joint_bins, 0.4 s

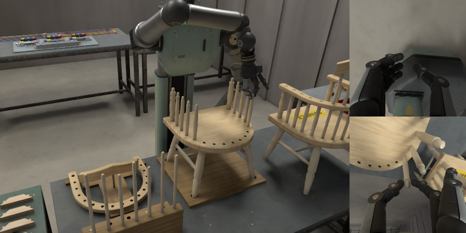R joints 122 -6 -99 95 -67 17 78, 450 169 1015, 19 17 -97, -47 88 6, 14, tips 0 -17 145, 23 86 142, 0 15 147, -23 90 139. L joints -10 29 -118 48 25 -24 -74, -140 296 322, 0 -2 -100, 100 1 0, 20, tips 0 20 145, 23 -18 146, 0 -18 146, -23 -18 146. Torso joints 666. Base. Camera 1491 -552 1566, -83 29 -48, 32 95 3

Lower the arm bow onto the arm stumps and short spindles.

136 129 134 123 122 138 125 43 128 130 128 128 137 121 128 127 128 128 134 122 128 128 128 128 128 128 128 41 128 128 128 128 128 128 128 128 128 128 128 128 128 128 128 128
